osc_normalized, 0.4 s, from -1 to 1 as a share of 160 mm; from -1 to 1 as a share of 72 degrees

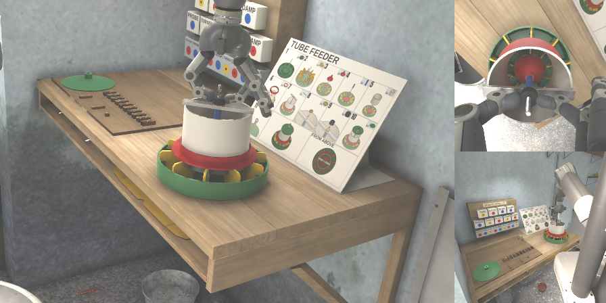R 702 -1 1028, 0 0 -100, 99 -13 0, 22, tips 0 -26 157, 30 108 170, 0 20 159, -30 108 169. Camera 703 -1223 1433, 2 92 -40, 100 2 10

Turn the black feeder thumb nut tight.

[-0.007, -0.009, 0.001, 0.000, 0.004, -0.669, 0.91, 0.000, 0.000, 0.000, 0.000, -0.007, 0.007, 0.000, 0.000, 0.000, 0.000, -0.032, 0.019]
